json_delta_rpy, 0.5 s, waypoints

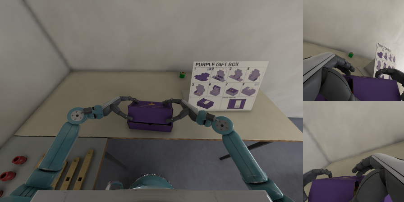R 427 -74 933, -7 95 -32, 100 8 3, 83, tips 15 -3 124, 21 96 125, 4 95 126. L 439 90 933, -18 -93 -32, -98 20 -3, 84, tips 15 3 125, 21 -96 126, 4 -96 125. Base. Head 0 50. Camera 155 0 1333, 64 0 -77, 0 -100 0

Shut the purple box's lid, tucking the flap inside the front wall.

{"right": {"position": {"x": 0.0, "y": 0.0, "z": -4.0}, "rotation": {"roll": -1.6, "pitch": -4.8, "yaw": 0.1}, "grip": 0.68, "thumb": {"thumb_x": 1.0, "thumb_y": 17.6, "thumb_z": 1.0}, "index": {"index_x": -1.0, "index_y": -11.5, "index_z": 1.0}, "middle": {"middle_x": 0.1, "middle_y": -6.0, "middle_z": -0.9}}, "left": {"position": {"x": 0.0, "y": -2.0, "z": -4.0}, "rotation": {"roll": 1.1, "pitch": -4.6, "yaw": -1.8}, "grip": 0.82, "thumb": {"thumb_x": 0.0, "thumb_y": -3.0, "thumb_z": 0.0}, "index": {"index_x": 0.0, "index_y": 4.0, "index_z": 0.0}, "middle": {"middle_x": -1.0, "middle_y": 0.4, "middle_z": 0.1}}, "base": {"forward": -0.1, "left": 0.0, "turn_left": 0.0}, "head": {"pan": 0.2, "tilt": 0.0}}
